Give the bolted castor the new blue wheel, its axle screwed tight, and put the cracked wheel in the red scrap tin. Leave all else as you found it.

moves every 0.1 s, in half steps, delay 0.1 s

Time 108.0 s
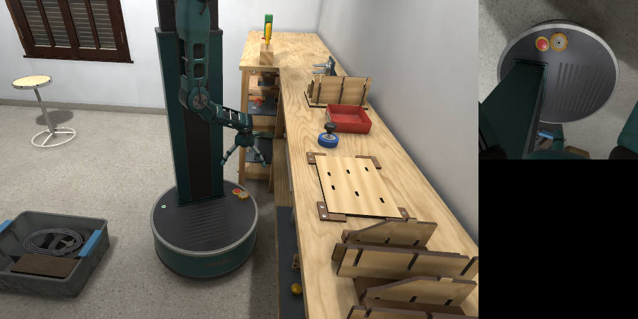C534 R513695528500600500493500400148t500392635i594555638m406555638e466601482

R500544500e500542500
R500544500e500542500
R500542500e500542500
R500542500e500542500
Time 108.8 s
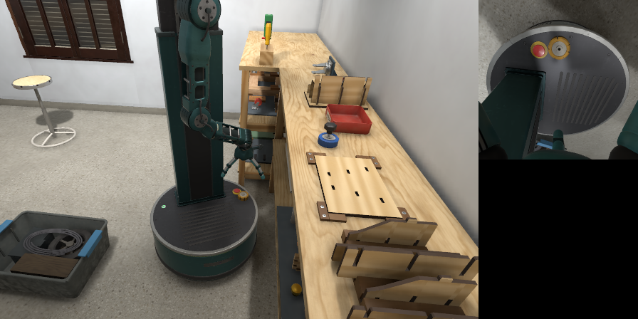C534 R513713528500600500493500400148t500392635i594555638m406555638e466618482

R500542500e500542500
R500540500e500542500
R500540500e498542500
R500536500e498542498
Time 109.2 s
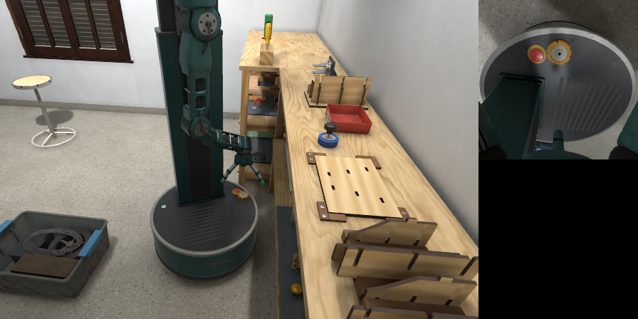C534 R513722528500600500493500400148t500392635i594555638m406555638e466627482

R500530500e493542497
R500524500e495534497
R500518500e498522498
R500512500e500510500
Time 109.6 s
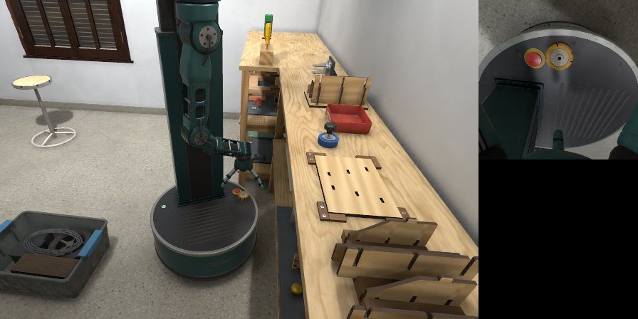C534 R513727528500600500493500400148t500392635i594555638m406555638e465634481

hold
hold
hold
R500508500e500506500
R500522500e500522500
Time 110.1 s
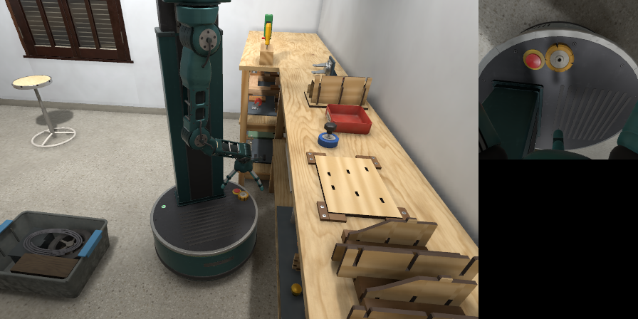C534 R513728528500600500493500400148t500392635i594555638m406555638e465635481

R500538500e500538500
R500546500e500546500
R500544500e500546500
R500534500e500536500
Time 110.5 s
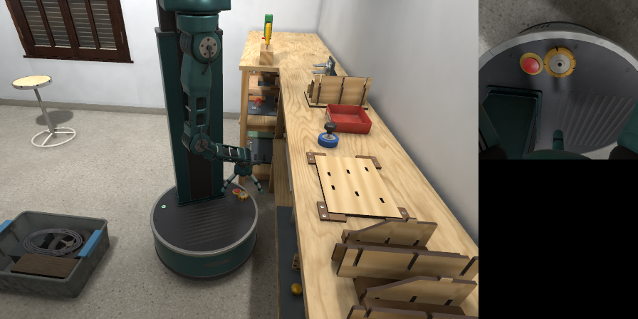C534 R513737528500600500493500400148t500392635i594555638m406555638e465644481

Re500518500
hold
hold
hold
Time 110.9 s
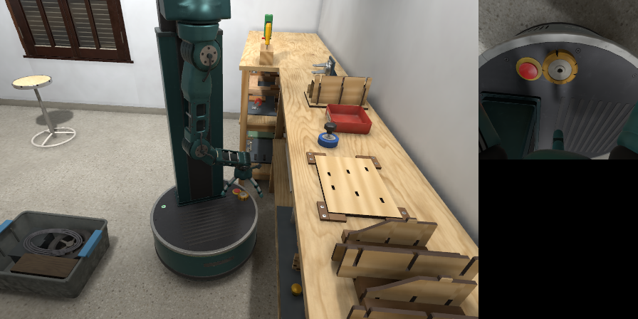C534 R513740528500600500493500400148t500392635i594555638m406555638e465646481

hold
Rt500501502i499500501m501500501
Rt500507506i494497505m506497505
Rt500515512i487492510m513492510
Rt500519513i482489512m518489512
